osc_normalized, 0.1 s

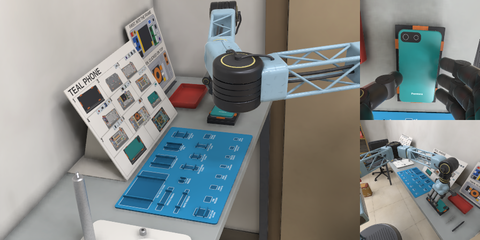R 606 -197 67, -1 -1 -100, -100 6 1, 57, tips 0 -41 175, 30 39 178, 0 39 178, -30 39 178. Camera 318 1273 759, 27 -85 -46, -96 -27 -7

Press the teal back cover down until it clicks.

[-0.008, 0.001, 0.055, 0.000, 0.000, 0.000, 0.14, 0.000, -0.026, 0.000, 0.000, 0.019, 0.000, 0.000, 0.019, 0.000, 0.000, 0.019, 0.000]
